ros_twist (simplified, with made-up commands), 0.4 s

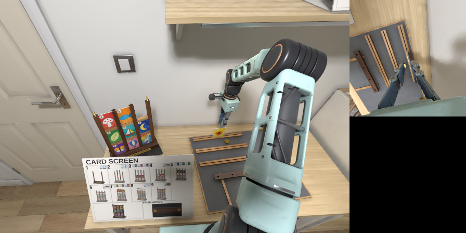R 595 -157 152, 0 0 -100, 100 9 0, 22. Base. Camera 1 130 830, 69 -4 -72, -5 -100 0

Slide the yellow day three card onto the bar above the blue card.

twist: {linear: {x: 0.001, y: -0.007, z: -0.002}, angular: {x: 0.01, y: 0.00, z: -0.01}}
gripper: {position: 0.022}
cmd_vel: {linear: {x: 0.000, y: 0.000}, angular: {z: 0.000}}
